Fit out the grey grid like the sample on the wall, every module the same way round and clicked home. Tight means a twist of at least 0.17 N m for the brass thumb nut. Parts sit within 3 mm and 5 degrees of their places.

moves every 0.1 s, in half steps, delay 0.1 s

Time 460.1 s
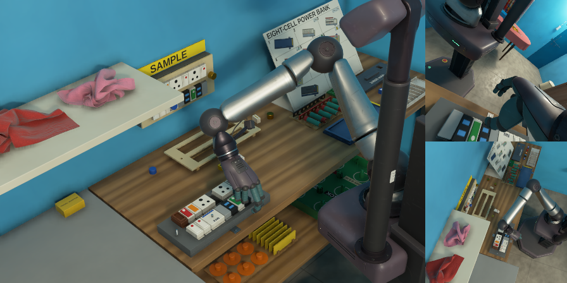C535 R509764559500600500562500421058t515510625i524583626m506583626r490540566l479539560e564682607

R542498644502504498500
R536498644
R532498647
R524498645500502500500
R514498647
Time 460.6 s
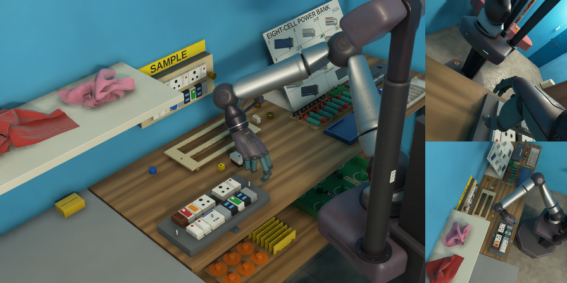C535 R517763591500600500560500420058t515510625i524583626m506583626r490540566l479539560e579683615

R494498643
R463498632
R440502611
R425510588
R435522560
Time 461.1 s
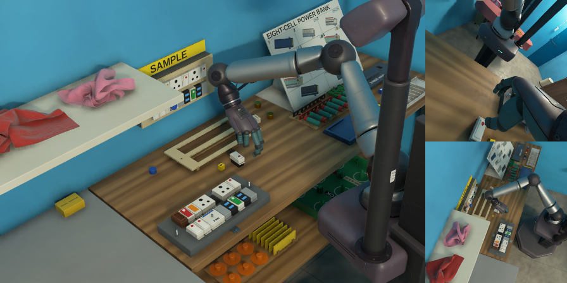C535 R511763620500600499559499419058t515510625i524583626m506583626r490540566l479539560e576692621

R458534532
R481534511
hold
R500508498
hold
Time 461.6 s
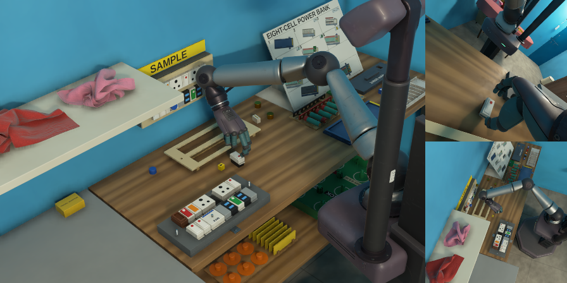C535 R503769626500600500559500419058t515510625i524583626m506583626r490540566l479539560e566701622

hold
hold
R502508498500502500500
R502516496
R502526496
R502530498
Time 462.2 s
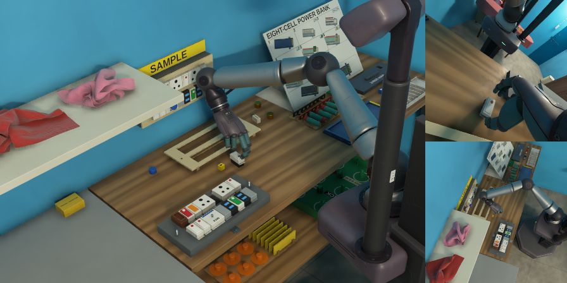C535 R503771626500600500559500419058t515510625i524583626m506583626r490540566l479539560e566701622

R502528498
R502524498t500501500
R502516498t500505499i500498499m500497499r500500499l500500499
R502510500i500496500m500495500r500501500l501500500
R502504500t500512500i500488500m500488500r500501500
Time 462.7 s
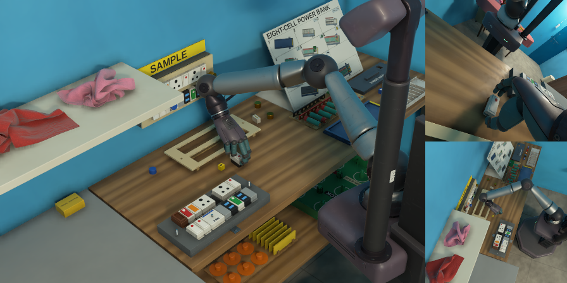C535 R503777626500600500559500419054t515513624i523582625m506582625r490540566l478539559e565704623

R502502500t500501500i500499500m500499500r500500501
Rt500506499i500497499m500498499r500500499l500500499
Rt501511498i500496499m500497498r500500497l500500497
Rt501515498i499493500m500493499
Rt501512498i499493499r500500497l501500497
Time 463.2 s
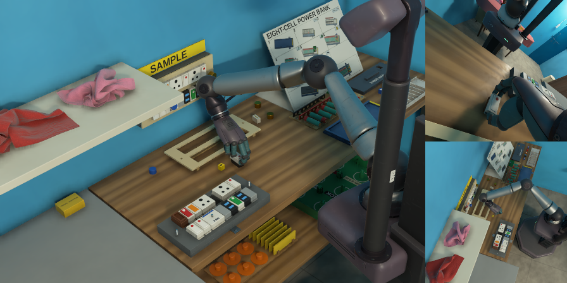C535 R503778626500600500559500419041t515520624i524576625m506577625r490541564l479539558e565704623

Rt501513498i499492499m500493499r500500497
R502494500r500500497l501501498
R504472500r500500497l500500498
R502444496500504500500
R497420482500524500500r500501497l500500498
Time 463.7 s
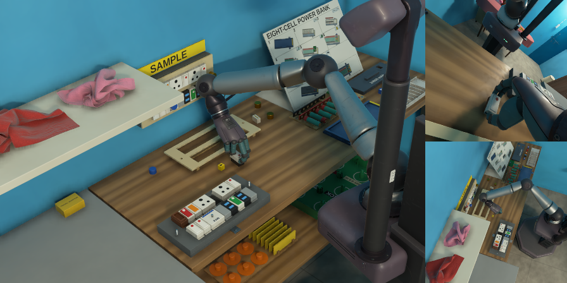C535 R503775626500600500559500419041t515520624i523576625m506576625r490540560l479539554e565704623

R490416466500550500500e534458492
R483438449500578502500
R477466437500598502500r499501498l500501499
R470488431500610500500
R464496432498614500500
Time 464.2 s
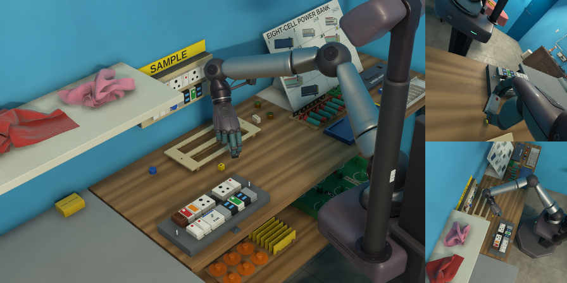C535 R499762617500600501513501401041t515520624i523575625m506576625r490542557l479540552e574694621

R460498434498616502500r500501499l500501499
R457498436498616502500
R453498440500616502500
R451498443500614502500
R453500442500614504500
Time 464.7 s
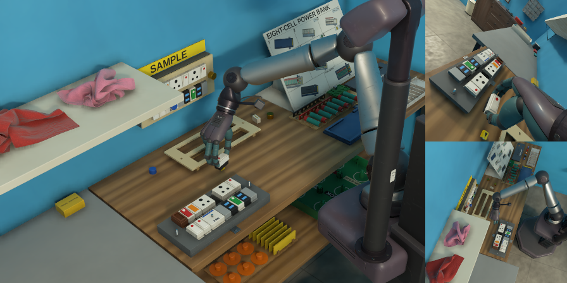C535 R489762602501600500432501426041t515520624i523575625m506576625r490543556l478541551e585678612

R459500442500612504500
R471500445500604504500
R479498451502592502500
R490496458502578502500e467452364
R496494462502564502500e475466379
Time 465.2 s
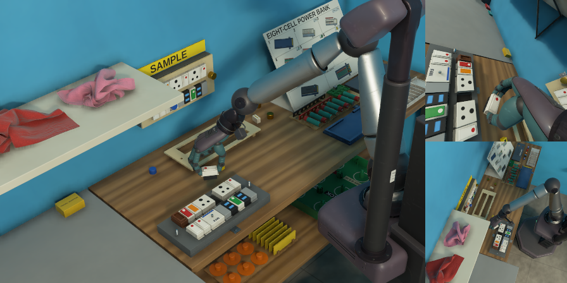C535 R482762591501600500400501496041t515520624i523575625m506576625r490543556l478541551e581661586

R502494466500556504500e480476393
R506496466500554502500e483484399
R508496466500554502500e487488407
R510496465500554500500e489494414
R510496465500554502500e490498422
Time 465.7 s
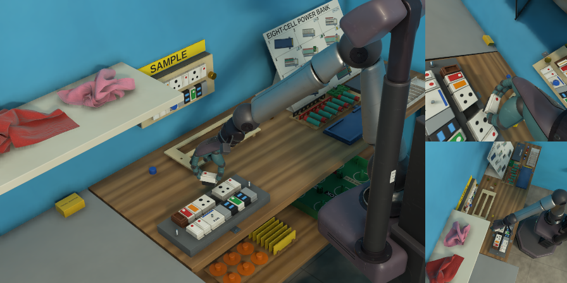C535 R482762583500600500408500538041t515520624i523575625m506576625r490543556l478541551e576655562

R510498465500554500500
R510500467502550502500
R509504474502544500500
R507508480500532500500
R503506490500518500500
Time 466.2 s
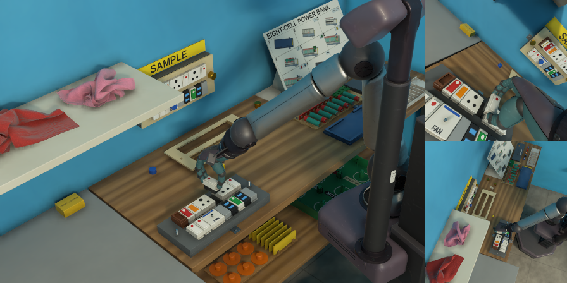C535 R484762576500600501428499569041t515520624i523575625m506576625r490543556l478541551e575655548

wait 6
R502500500
hold
hold
hold
R504502500496502498500t500516497i500492499m499492498
R506504500494502496500t501524494i500488498m499488497
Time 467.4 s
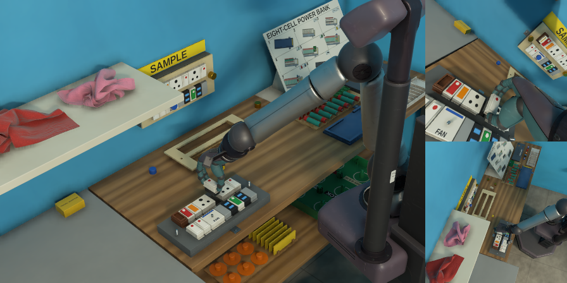C535 R484763575500600501432499573041t515520624i523575625m506576625r490543556l478541551e573656546

R504510502494502496500t501525494
R502516500t502526493i499487497m500487496
R502522500
R502524500
R504524500
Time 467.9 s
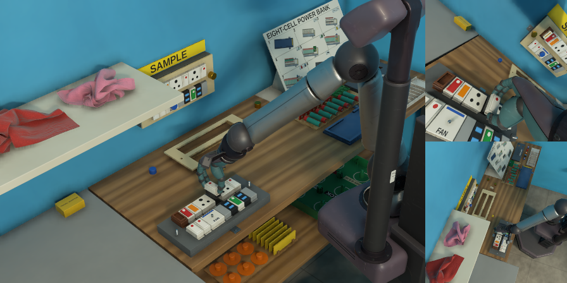C535 R485766575502600497433503574040t514521624i524575625m506575625r490543556l478541551e571656547

R502524500
R502522500
R502520500
R502520500
R502522500
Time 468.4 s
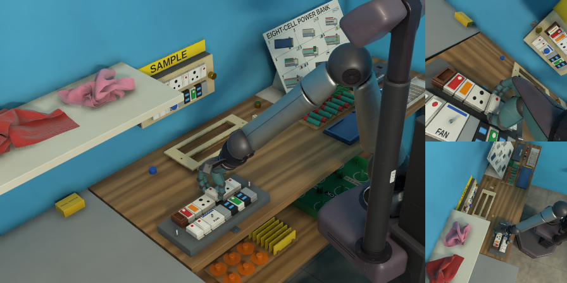C535 R485771576502600497433503574039t514521624i524575625m507575625r490543556l478541551e567658545

R502526498
R502530498t504526493i498487498
R504534498
R504538498500500498500
R504532498
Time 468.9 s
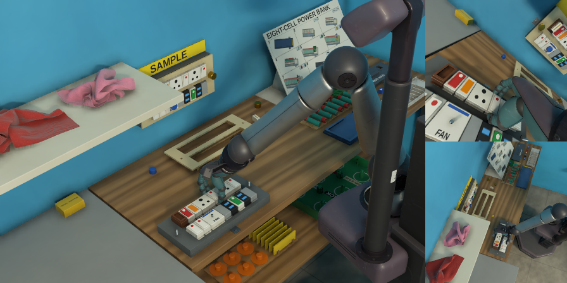C535 R484775575501600498433503574039t514520624i524574625m506575624r490543556l478541551e564659544

hold
R506520500
R506510500
R506500500
R504492500
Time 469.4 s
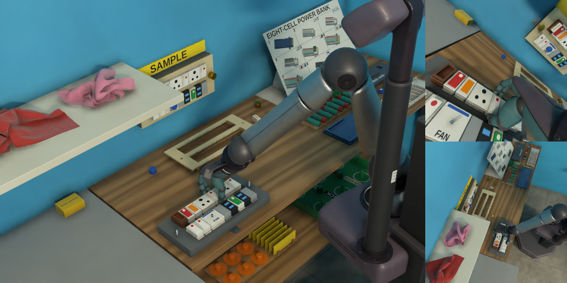C535 R484775576501600498433502574040t514519624i524573625m506574623r490543556l478541551e564659543

R504490500
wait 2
Rt502526493i499487497m499487497
hold
Rt501520495i499490498m500490497
R504496500t500507499i499497500m500497499
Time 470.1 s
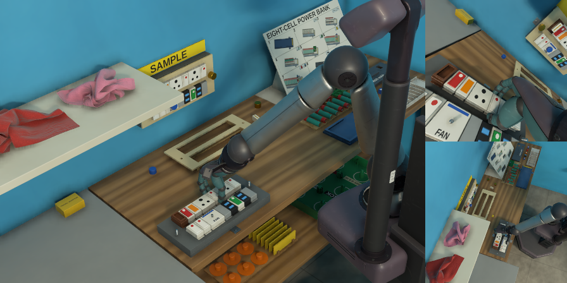C535 R485774576502600498432503574041t515519625i524575626m507575625r490543556l478541551e565659544

R502500500t500499500i500501500m500501500
Rt500497500i500503500m500503500
R504494500t500496500i500504500m500504500
R504472500
R504450508t500493500i500505500m500505500r500499502l500499501
R504444542502500502500t500483500i500515500m500516500r500499504l500499503
R508454584t500479500i500520500m500520500l501498506
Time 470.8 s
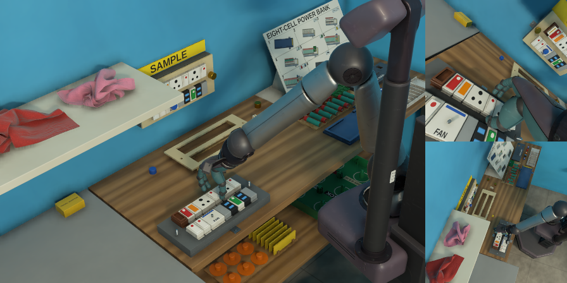C535 R485769576502600498433503574055t515512625i524582626m507582625r490542557l478541551e568657546

R510472620502500502500m500515500r500499506
R513486637502500502500
R514494647r500501503l500500503
R514498649502500502500r500500502l500500502
R514498649r500500502l500500502
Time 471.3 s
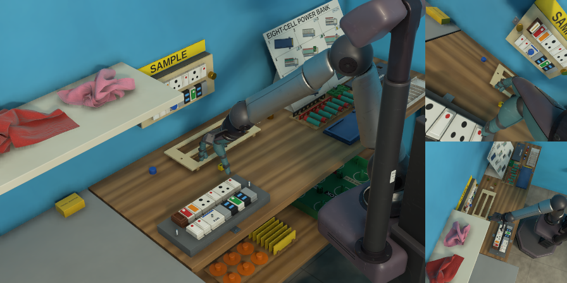C535 R487764604501600499433501574092t514493625i524600626m507600625r490541564l479539558e570657555

R514496647
R516496647502500502500r500499501
R516498645
R515504631
R512512610
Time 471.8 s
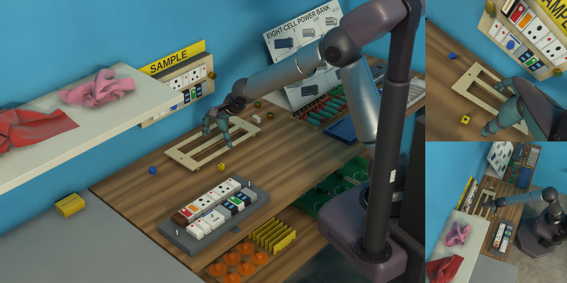C535 R489764636500600500432500574092t514493625i524600626m507600625r490540566l478539559e568660574

R508526570
R506536534
R503530510
hold
hold
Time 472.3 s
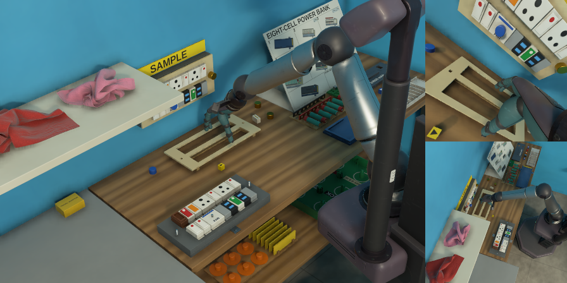C535 R490770649500600500432500574092t514493625i524600626m507600625r490540566l478539559e566666585

hold
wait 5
R500512498
R500526498
R500536498
R502534500
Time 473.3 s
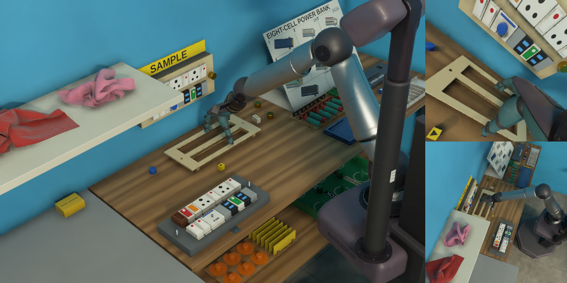C535 R489771648500600500432500574092t514493625i524600626m507600625r490540566l478539559e565667586

R502530500
R502522500t501503500i500498500m500498500
R502516498t501506501i500497500m500497500
Rt500503500i500496500m500496500
R504504498t500510500i500489500m500488500
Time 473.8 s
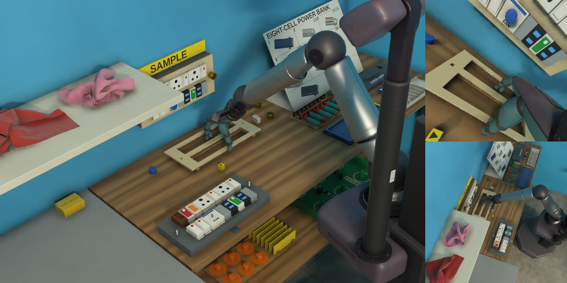C535 R489779648500600500433500574087t515496625i524598626m507598625r490540566l478539559e561669587

R504502500t500509499i500489500m500488500
R502502500t500508499i500497500m500495500
Rt500504501m500499500
Rt500515502i499495501m500495500r500501498l500501498
Rt501525501i499489501m499489499r500500497l501500497
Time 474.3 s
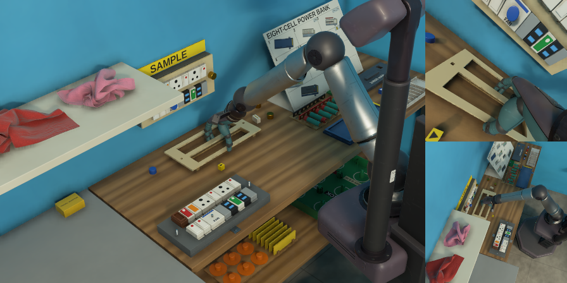C535 R489779648500600500433500574076t515500624i524591626m507591625r490540566l478539559e561669587

Rt501526499i499488500m499488498r500500497l501501497
R504496500i499487500m500487499r500500497l501501498
R504474500r500500497l501500498
R504448494t501525499m500487499r500500497l500500498
R502426468r500500497l500500498
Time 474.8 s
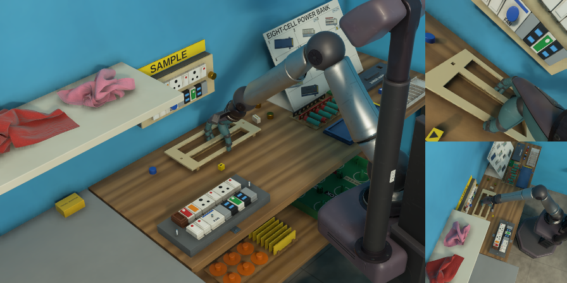C535 R489779648500600500433500574073t515502625i524590626m507591625r490540561l479540555e561669587

R502424434500498500500
R502444394r500501497l500501498
R503470370
R502488354
R504494350r499501499l500501499
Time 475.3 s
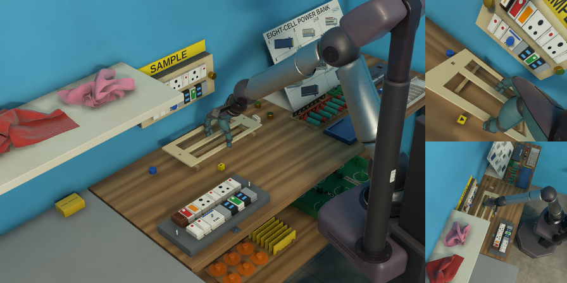C535 R490766633500600500432500573073t515502625i524590626m506591625r491541557l479541552e568661573

R504496350e519480411
R504496350
R504498350r500502499
R504496348
R504496348
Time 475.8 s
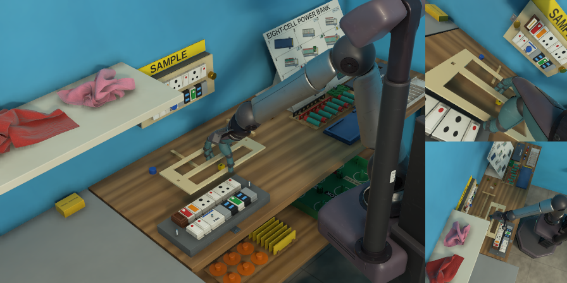C535 R490765603500600500432500573073t515502625i524590626m506591625r490542556l478542551e572656553

R504496352
R505498366
R504500382498498500500
R503504408
R502508434
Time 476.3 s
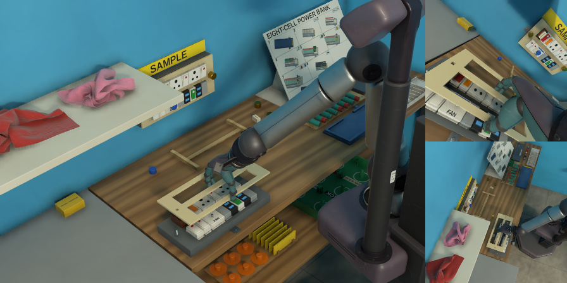C535 R491765568500600500432500573073t515502625i524590626m506591625r490543556l478542551e578655543

R502506462500500500500
hold
hold
hold
hold
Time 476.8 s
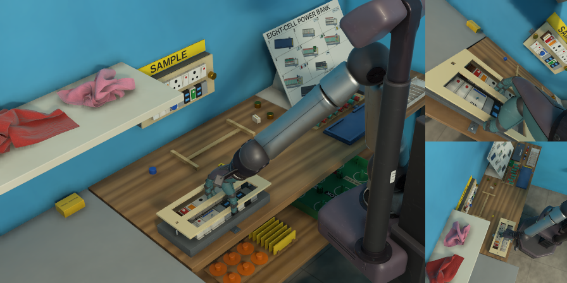C535 R491766559500600500432500573073t515502625i524590626m506591625r490543556l478542551e577655541

hold
R502500502
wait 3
R502504498506500504500
R500510496510500507500
R502516492515500511500
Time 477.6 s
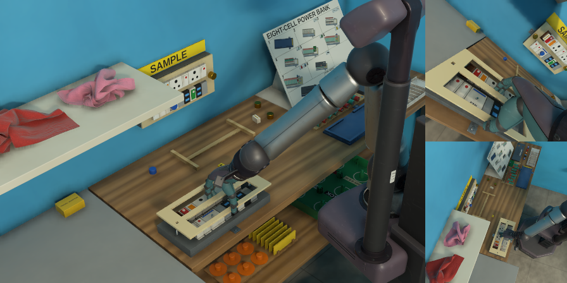C535 R491767560500600501432499573073t515502625i524590626m506591625r490543556l478542551e577655540

R504518492513500513500
R504518494513500513500
R504518496513500511500
R504512500e485508485
R506508504506500506500e490504499
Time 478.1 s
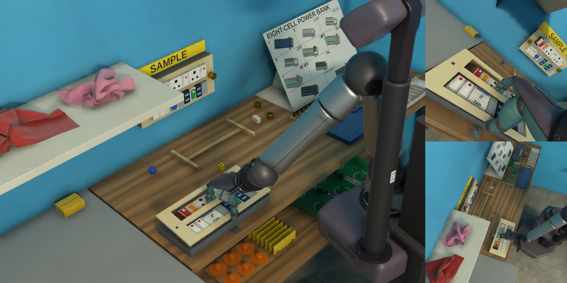C535 R490771559491599510432486572073t515502625i524590626m506591625r490543556l478542551e574657533

R502502508
R498502506
R496502504502500502500
R498504500
R500504500502500502500t499526499i500489500
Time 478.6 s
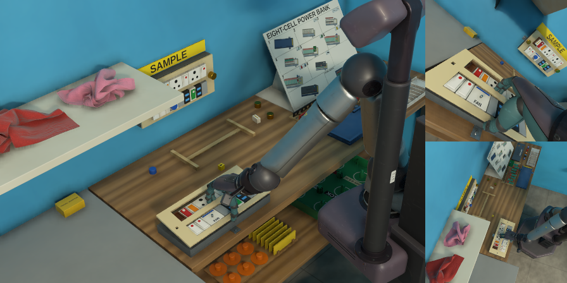C535 R490772559489598513433483572073t515502625i523590626m506590625r490543556l478542551e573658533

R500504500502500502500
R500504500502500502500
hold
hold
hold
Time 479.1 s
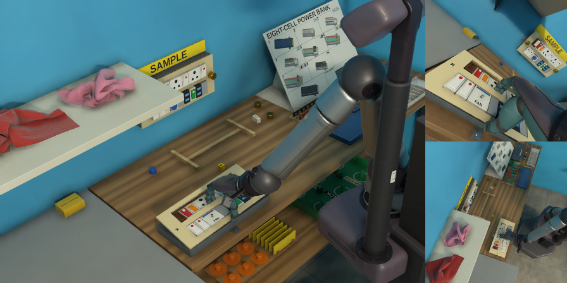C535 R490773559487598515433480572073t514502625i524590626m506590625r490543556l478542551e572658531

R502502500
R502500500
R504496500
R504492500498500498500
R502484500496500496500
R502480500494500494500t501526499
R500476502490500493500
R498476504487498489500
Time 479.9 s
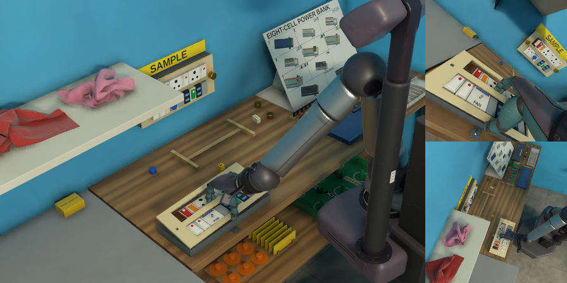C535 R490771559489599513433483572073t514502625i524590626m506590625r490543556l478542551e574657534

R496476506483500485500
R496478506481500483500
hold
R500492502494498494500
R502496500
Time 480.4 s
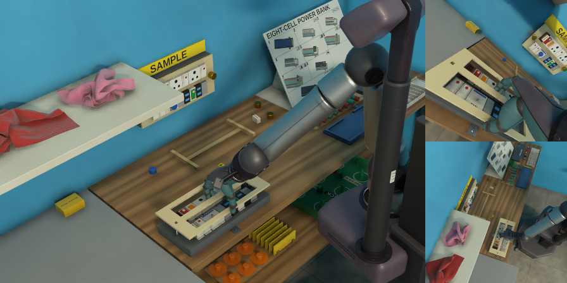C535 R490767560499600502432498573073t514502625i524590626m507590625r490543556l478542551e576655541

hold
Rt502526499i499489500
R502500500500502502500
R504504498504504506500
R506510496507504510500
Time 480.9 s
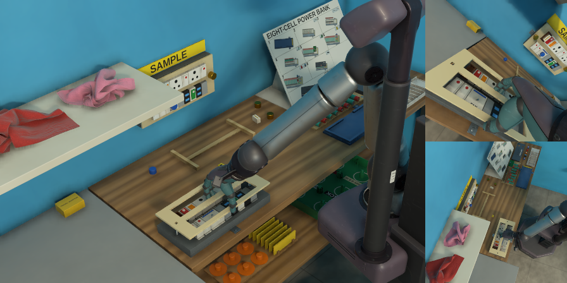C535 R490766560500600501431500573073t515502625i524590626m507590625r490543556l478542551e576655541

R506516494511502511500
R506520494513502511500
R504520494513500511500
R504518494513500511500
R504512500509500510500
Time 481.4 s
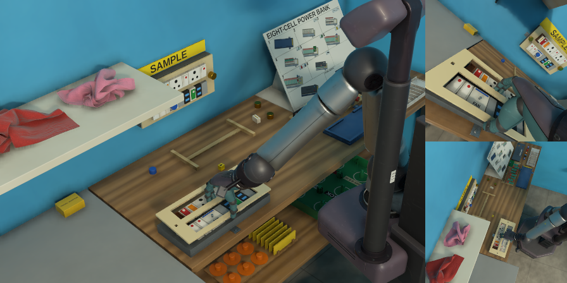C535 R490770559493599508433489574073t515502625i524590626m507590625r490543556l478542551e574656536

R506508504506500506500
R504504508
R498502506502500502500
R496500504502500502500
R498502502502500504500
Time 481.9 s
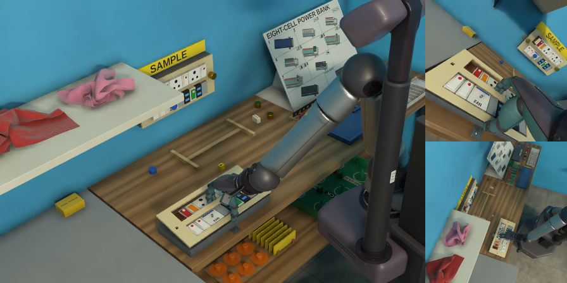C535 R491772559489599513434483573073t515502625i524590626m507590625r490543556l478542551e573658533

R500504500
R500504500502500502500
Rt503527499
hold
hold
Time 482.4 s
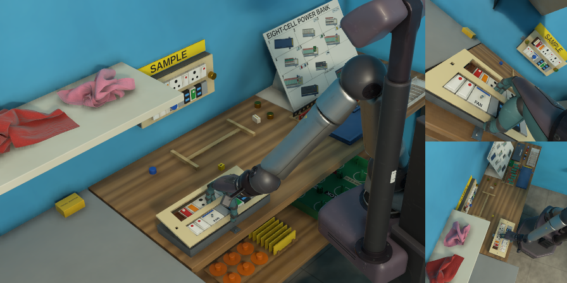C535 R490773559487598514434481573073t515501625i524590626m506590625r490543556l478542551e572658531

Rt501514500i499495500m500494499
Rt499500500i500500501m500499500
Rt500498500i500502500m500502500
Rt500498501i500503500m500503501
hold
hold
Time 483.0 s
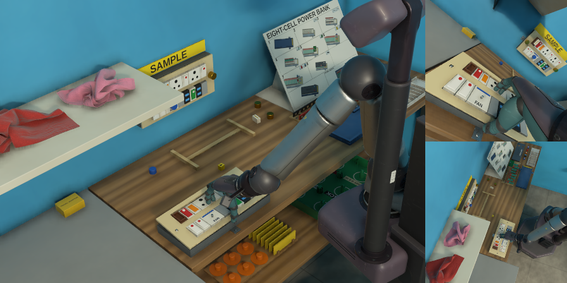C535 R490773559487598515434480573078t514498625i524592626m506591625r490543556l478542551e572658531

Rt501499500i500505500m500509500r500498504l500498502
Rt501498499m500510500r500499503l500499502
Rm500509499r500498507l501498505
Ri500501500m500501500r500499504l500500504
Rt500499500m500498500r500500504l500499502
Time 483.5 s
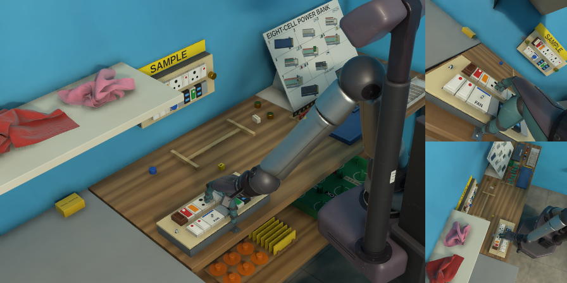C535 R490773559487598514434481573088t515497625i524598626m506601625r490542560l478540554e572658531

R502498500t500499500r500500502l500500502
Rr500500502
Rm500499500r500500502
R502484502500502500500t500511500i500490500m500488500r500499502l501499502
R504458508
R514446535498514498500t500510500i500491500m500488500
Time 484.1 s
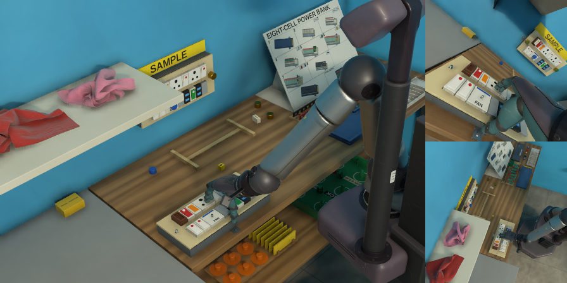C535 R490772559487598514434481573083t515498625i524595626m506596625r490541565l478539558e572658531

R528454581494534496500t500494500i500491500m500488500
R541474622488552493500i500490500m500488500
R550488646486560493500i500490500m500490500
R552494651486558495500i500495500
R554496653488552495500t500499500m500499500
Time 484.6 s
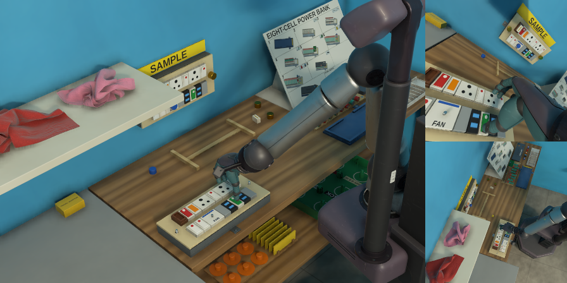C535 R496764577494599511455488589064t515498625i524578626m506576625r490540566l479539559e577655540

R554498653490546497500t500507501i500496499m500497499r500500499
R554498651492538498500t500503500m500499500r499500500
R556498651494530498500t500509499r499500500
R556496651494522498500t500507499r500500501
R556496653496518500500t500509499
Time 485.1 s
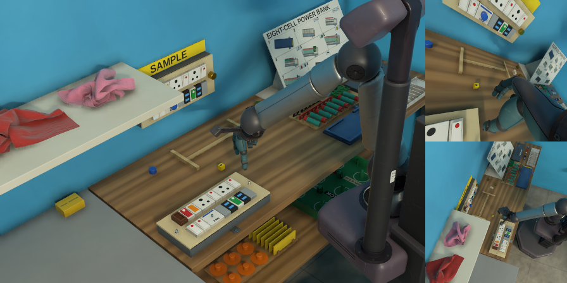C535 R507764611499600504487496599055t515503625i524573625m506573625r490540566l479539559e572656547

R554496653498514500500t500512500
R556498651498512500500t500504500i500499500m500499500
R556498649498508500500t501512499i499494499m500494498r500500498l500501498
R556498649500508500500t500505500i500500501m500501500r500500499l500501500
R556496651t500501500i500502500m500502500
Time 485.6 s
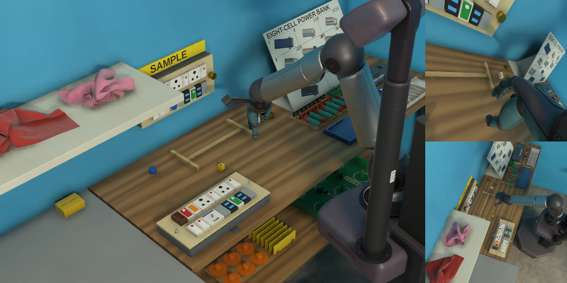C535 R518764641500600500498500600043t515515624i524572625m506572625r490540567l479539559e566659561

R556496651500504502500t499501501r500500501l500500501
R556496651500502502500t500501500i500501500
R554500643t500502500
R549506630
R539518598
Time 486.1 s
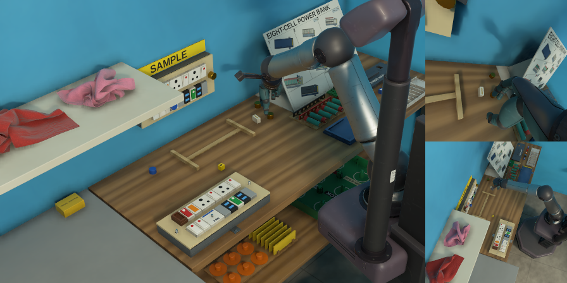C535 R529764675500600499501501600038t515520624i524573625m506573625r490540566l478539559e565665583

R525534559
R511536525
R502524506
hold
hold
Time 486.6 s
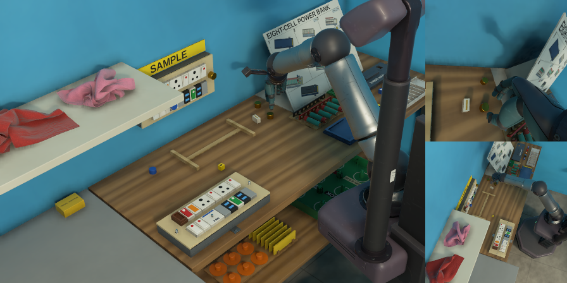C535 R535770692500600500501500600037t515521624i524573625m506573625r490540566l478539559e565671594

hold
hold
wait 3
R500520498
R498540500500500498500
R498550500
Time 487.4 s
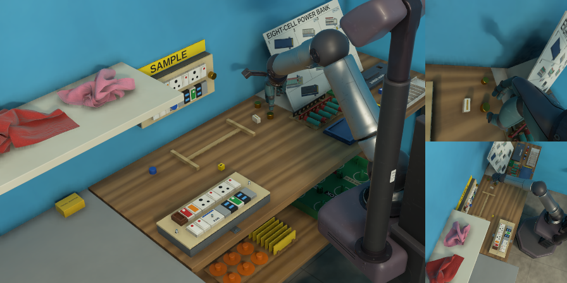C535 R535772692499600500501500600037t515521624i524573625m506573625r490540566l478539559e565671594

R500542500
R502530498
R502522498t500501500
R502514498t500505499i500497500m500498500r500500499l501500499
R502510500t500505500i500495500m500496500r500501500l501500500
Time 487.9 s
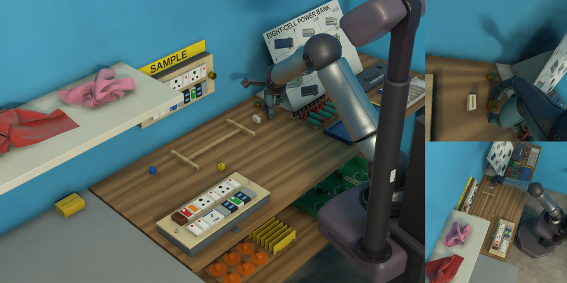C535 R535780692500600500501500600037t515521624i524573625m506573625r490540566l478539559e561675597

R502506500t500511500i500488500m500489500r500501500
R502504500t500510500i500488500m500489500r500500501
Rt500501500i500499500m500499500
Rt501505498i499499499m500501499r500500499l500500499
Rt501511496i499497498m500498498r500500497l500500497
